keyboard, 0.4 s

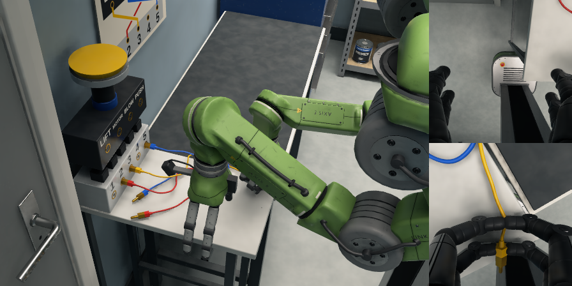R 143 929 865, 0 100 1, 76 0 65, 0, tips 18 0 128, 18 10 128, -18 12 127, -18 -10 128. L 10 745 595, 0 100 0, 30 0 95, 126, tips 18 74 147, 18 -74 147, -18 -74 147, -18 74 147. Base. Camera 932, 2 67 74, 100 -3 0

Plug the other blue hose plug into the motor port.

R> a2 r1 s50 e3
